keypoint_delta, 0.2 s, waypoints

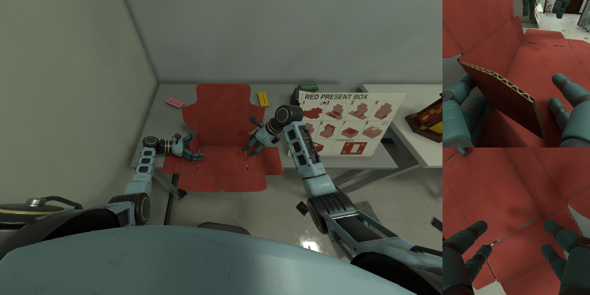R 138 562 363, -40 92 5, 49 17 85, 71, tips 19 -44 131, 19 43 132, -19 43 132, -19 -43 132. L -107 625 391, 94 31 16, 18 -2 -98, 90, tips 19 53 131, 19 -53 131, -19 -53 132, -19 54 131. Base. Head 8 58. Camera 1432, 0 85 53, 100 0 0

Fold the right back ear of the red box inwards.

R545495506480487545478489497t500511499i500485498m500486498r500515498 L502509497496504517501498487t500499500i500508501m500499500r500497501
